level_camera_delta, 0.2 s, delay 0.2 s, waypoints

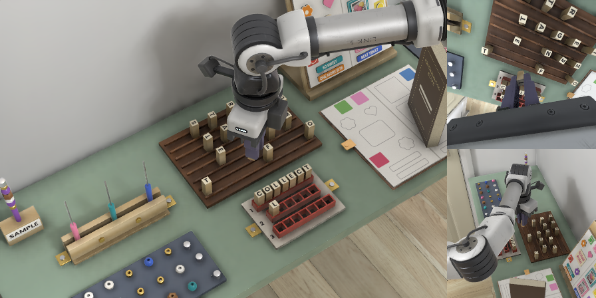R 29 929 722, 0 100 0, 39 0 92, 11. Camera 1769, -2 79 61, 100 2 0

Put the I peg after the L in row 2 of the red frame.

R545507433499391499496
